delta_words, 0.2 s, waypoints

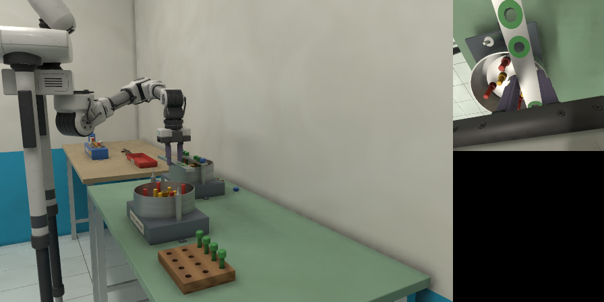R -186 263 1283, 0 100 0, 87 0 49, 30. Base. Camera 1290, 0 17 99, 100 -1 0

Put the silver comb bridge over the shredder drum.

R left 21 down 17 near 78 tipaway 0 close 11 B500500500
